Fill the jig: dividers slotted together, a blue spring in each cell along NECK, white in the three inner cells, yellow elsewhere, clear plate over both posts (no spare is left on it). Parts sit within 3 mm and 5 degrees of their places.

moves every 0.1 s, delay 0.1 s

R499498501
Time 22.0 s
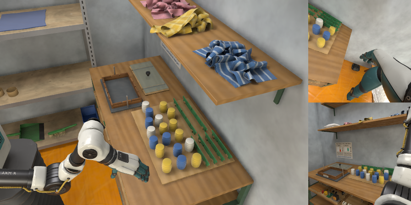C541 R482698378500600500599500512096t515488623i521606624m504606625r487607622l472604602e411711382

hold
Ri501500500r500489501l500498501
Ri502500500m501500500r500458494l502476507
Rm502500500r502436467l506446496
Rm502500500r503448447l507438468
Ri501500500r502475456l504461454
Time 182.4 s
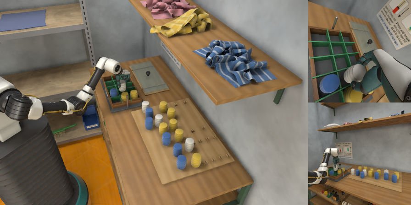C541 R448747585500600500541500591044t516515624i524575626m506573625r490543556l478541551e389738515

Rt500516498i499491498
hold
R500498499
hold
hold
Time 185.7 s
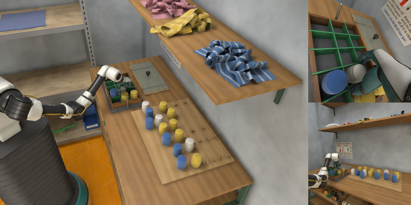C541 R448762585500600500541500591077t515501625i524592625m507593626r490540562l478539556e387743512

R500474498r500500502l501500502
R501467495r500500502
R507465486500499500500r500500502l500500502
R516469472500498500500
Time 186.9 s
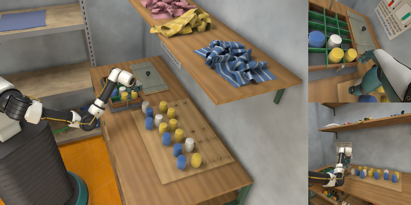C541 R468746553500600500530500595077t515501625i524592625m507593626r490541566l479539560e411739485

R529503451500495500500
R528504450500494500500
R527503453500495500500
R524502457500496500500
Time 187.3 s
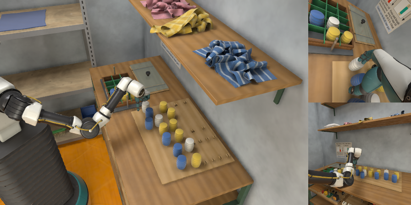C541 R482749531500600500521500598077t515501625i524592625m507593626r490541566l479539560e419733468

R520501465500497500500
R516500472500498499500
R512500479
R509500483
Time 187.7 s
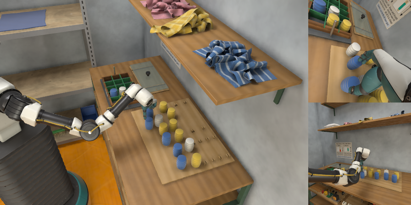C541 R492750517500600500517500599077t515501625i524592625m507593626r490541566l479539560e422727460

R505499488500500500500
hold
hold
hold
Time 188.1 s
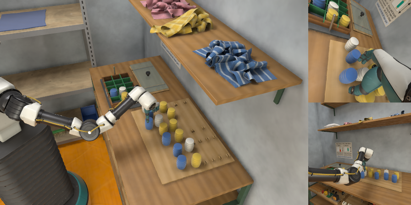C541 R495751512500600500516500599077t515501625i524592625m507593626r490541566l479539560e423725458

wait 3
R497499500
hold
R498498500
hold
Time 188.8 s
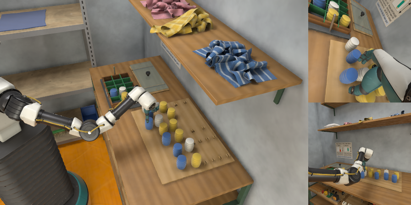C541 R495751512500600500517500599077t515501625i524592625m507593626r490541566l479539560e423725458

hold
R498509500t500504500i500495500m500495500
R498519501
R498524501t500504500i500495500
R499520500t499504500i500495500m500495500
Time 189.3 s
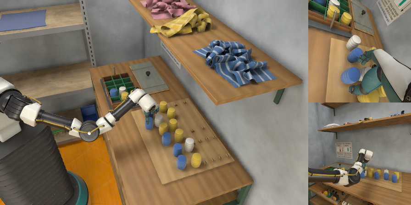C541 R495755512500600500517500599071t516503625i524589625m507589626r490541566l479539560e422727458

R499515500t499504500i500495500m500495500
R498511500t500504500i500495500m500495500
R498505500t500504500i500495500m500495500
Rt500504500i500495500m500495500
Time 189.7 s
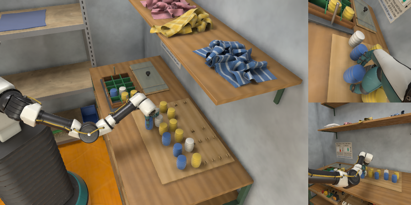C541 R495763513500600500517500599060t515508625i524582625m506583626r490541566l479539560e421729458

Rt500504500i500495500m500494500
R498498500t500504500i500495500m500494500
Rt500504500i500495500m500494500
Rt500504500i500495500m500494500
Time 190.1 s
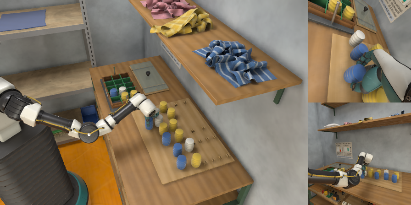C541 R495763513500600500516500599049t515512625i524576625m506576626r490541566l479539560e421729458

Rt500499500i500499500m500494500
Rt500503500i500499500m500498499
Rt501510499i499497499m500497498r500500499l500500498
Rt501517498i499494499m500495498r500500497l501500497
Ri499493499
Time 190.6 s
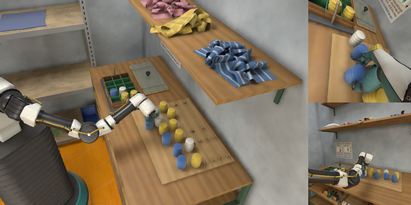C541 R495763513500600500516500599046t515513625i524575625m506573625r490541565l478539559e421729458

Rt501516498i499491499m500492498r500500497l501501497
Rr500500497
R498494499l501500498
R498487499r500500497l500500498
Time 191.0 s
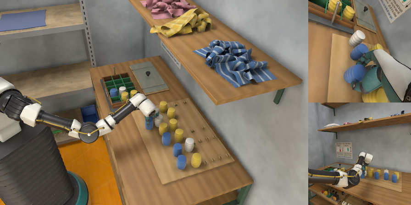C541 R495763513500600500516500599045t515514624i524574626m507573625r490541561l479540555e421729458

R498478500
R498471500r500501497l500500498
R498466499
R499460499r500501498l500501498
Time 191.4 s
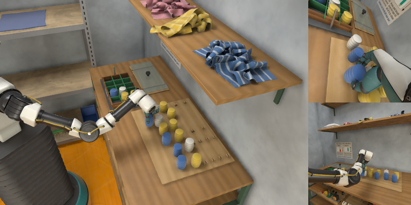C541 R495755513500600500516500599045t515514624i524574626m507573625r490541558l479540553e422727458

R498460500
R498465500r499501498
R498475500
Rr499501499l500501499
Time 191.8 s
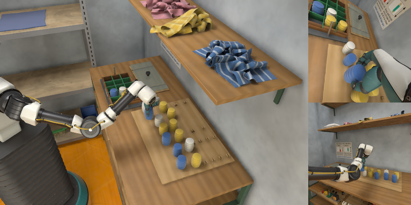C541 R495741513500600500517500599045t515514624i524574626m507573625r490542556l478541552e424722461

hold
hold
hold
B500500501
B502499511
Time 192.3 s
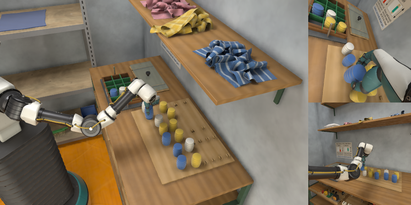C541 R495739513500600500516500599045t515514624i524574626m507573625r490542556l478541551e425721462

B504497528
B506495545
B508493553
R499498501 B508493552
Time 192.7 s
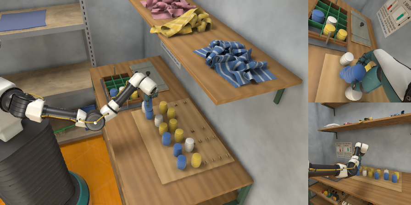C541 R493739532500600500507500600045t515514624i524574626m507573625r490542556l478541551e428721472

B506495542
B503498524
hold
hold
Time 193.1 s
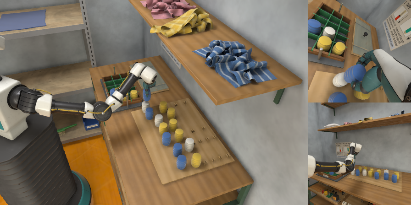C541 R490739552500600500496500600045t515514624i524574626m507573625r490542556l478542551e432721487

hold
hold
hold
hold
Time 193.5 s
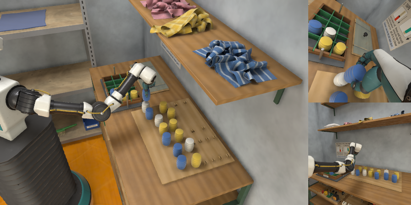C541 R490739551500600500496500600045t515514624i524574626m507573625r490542556l478541551e431721487

hold
hold
hold
hold
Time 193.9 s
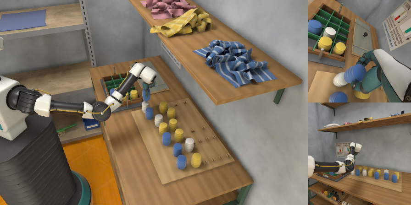C541 R490739551500600500496500600045t515514624i524574626m507573625r490542556l478541551e431721487

hold
R491498506
R484498512
R475499519
R469499525500499500500
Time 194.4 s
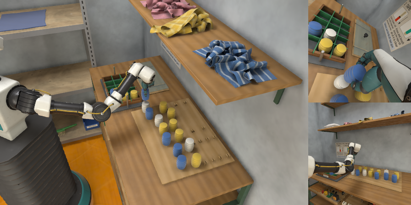C541 R487739554500600500496500600045t515514624i524574626m507573625r490542556l478541551e431722488

R462499532
R457499536500499500500t500516497i500492498r500501500
R455499538500498500500
R454499539
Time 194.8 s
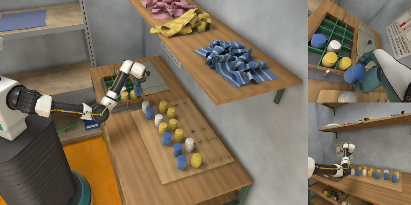C541 R473740565500600500495500600044t515514624i524574626m507573625r490543556l478542551e426729493

R454499539
R454499539500499500500
R454499539501498500500
R454499539
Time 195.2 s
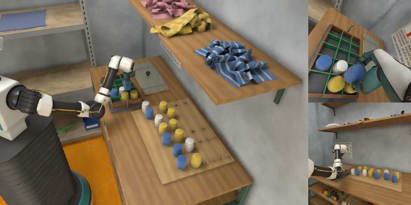C541 R455740581500600500494500600044t514514624i525574625m507573625r490543556l478542551e416735507

R454500539500498500500
R455500538t502516498
R458501535
R463503530
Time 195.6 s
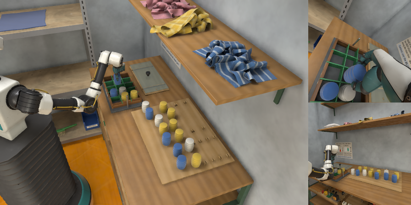C541 R437741597500600500491500600044t514514624i525574625m507573625r490543556l478542551e402738522

R470506524
R478508518500499500500
R486510512
R491510506
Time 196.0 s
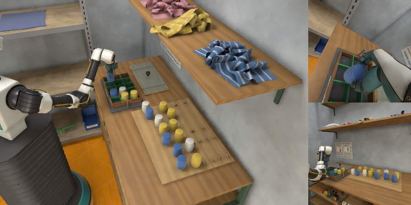C541 R425744607500600500491500600044t514514624i525574625m507573625r490543556l478542551e390738530

R495507502
Rt503516498i498492499
hold
hold
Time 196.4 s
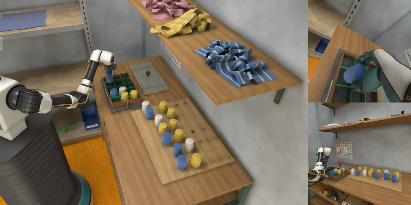C541 R423747609500600500490500600044t515514624i524574625m507573625r490543556l478542551e388739530

R498503500501500499500
R498508500
R498514500
R498517500
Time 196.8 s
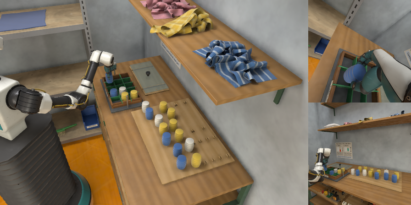C541 R422749609500600500490500600045t516514624i524574625m507573625r490543556l478542551e387741530

R498520499
R499520499
R499517499
R499513500
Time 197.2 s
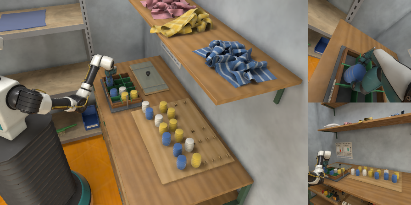C541 R422756609500600501490499600045t516514624i524574625m507573625r490543556l478542551e386744527

R499509500t500516498m499493498
R499505500
R498502499
hold
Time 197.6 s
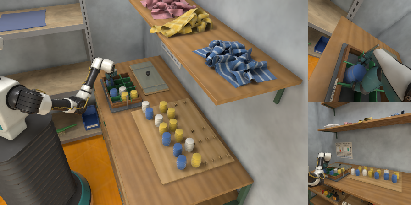C541 R422762609500600501490499600044t515514624i524574625m506573625r490543556l478541551e386746526

hold
Rt501508499i500496499m500496499
Rt501500500i500499500m500499500
Rt500498500i500502500m500502500
